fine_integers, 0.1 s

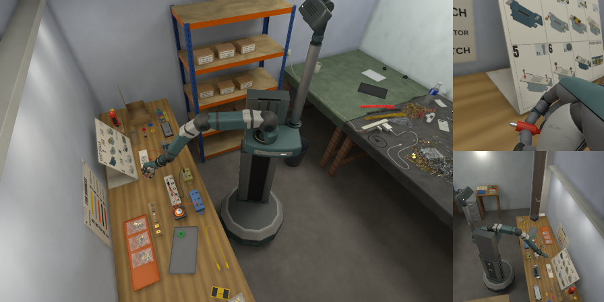R 179 -735 51, 46 -29 -84, -46 -89 5, 1, tips 18 34 106, 19 56 108, 6 44 66. Base. Camera 1029 -130 1311, -66 -6 -75, -9 100 0
17944,-73501,5077,27748,-6606,7950,149,1784,3365,10622,1852,5649,10771,608,4379,6609,0,0,0

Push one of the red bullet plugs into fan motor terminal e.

17974,-72962,6522,27969,-4911,6730,18,1784,4062,10325,1949,4869,10476,607,4490,6415,-2,0,-1
